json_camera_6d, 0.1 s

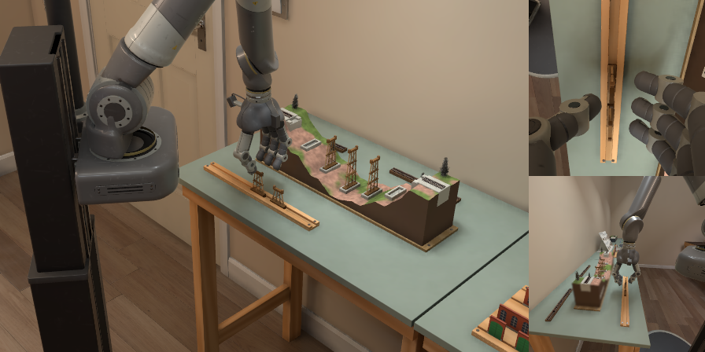R -10 -36 1865, 2 84 54, 72 -39 57, 32, tips 0 -29 176, 30 27 178, 0 26 178, -30 26 178. Base. Camera 1048, 1 -85 -52
{"arm": {"position": [-0.010, -0.036, 1.865], "rotation": [-0.692, -0.379, 0.615, 0.722, -0.388, 0.573], "gripper": 0.032, "thumb": [0.000, -0.029, 0.176], "index": [0.030, 0.027, 0.178], "middle": [0.000, 0.026, 0.178], "ring": [-0.030, 0.026, 0.178]}, "base": [0.000, 0.000, 0.000]}

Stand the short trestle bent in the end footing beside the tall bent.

{"arm": {"position": [-0.013, -0.021, 1.873], "rotation": [-0.695, -0.378, 0.612, 0.719, -0.388, 0.576], "gripper": 0.032, "thumb": [0.000, -0.030, 0.176], "index": [0.030, 0.027, 0.178], "middle": [0.000, 0.027, 0.178], "ring": [-0.030, 0.027, 0.178]}, "base": [0.000, 0.000, 0.000]}
